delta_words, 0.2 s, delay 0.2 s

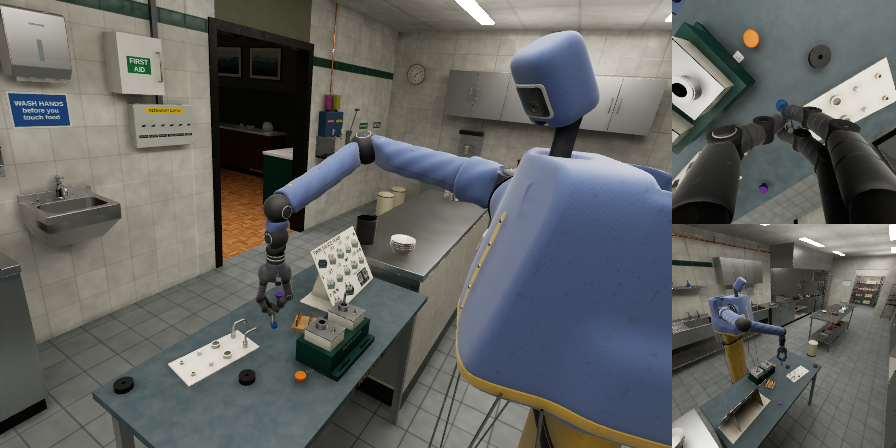R -157 712 1094, -1 100 0, -98 -1 -22, 0, tips 0 -10 175, 15 11 178, -15 1 175. Base. Camera 921, 3 34 94, 100 -8 0

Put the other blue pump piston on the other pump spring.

R right 93 up 30 away 10 tipright 1t500514494i500482492m500494497 B500500500
